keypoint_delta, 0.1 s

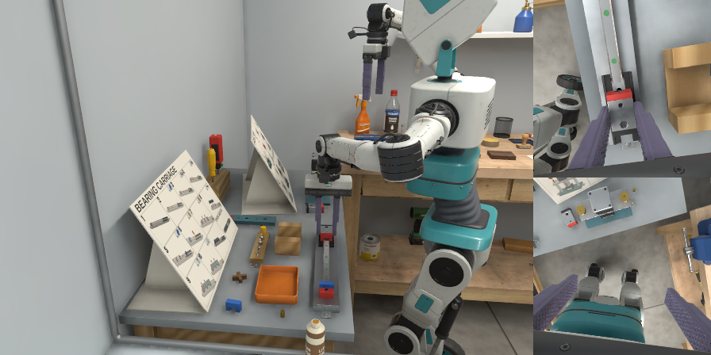R 364 236 1473, 0 100 0, 52 0 85, 128. L 167 576 1112, 0 100 -1, -99 0 13, 34. Base. Camera 623, -1 34 94, 100 2 0

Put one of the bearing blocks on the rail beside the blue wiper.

R500500500 L500500496509500500489500502
